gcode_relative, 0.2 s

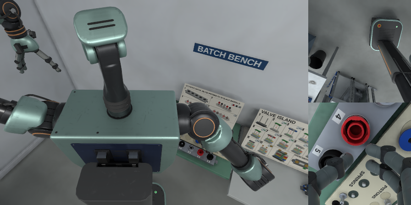R 263 -439 867, 2 3 -100, 98 21 2, 15, tips 0 -17 145, 12 16 147, -12 15 146. L 338 392 1446, 0 0 -100, 0 -100 0, 126, tips 0 75 145, 12 -74 147, -12 -74 147. Base. Camera -235 -92 1882, 66 0 -75, 0 -100 1

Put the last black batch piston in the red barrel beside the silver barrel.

T1 G91 G1 X-11.8 Y-51.5 Z0.0 A-0.6 B0.3 C-3.3 S15.4
T2 G91 G1 X-0.1 Y-1.1 Z0.3
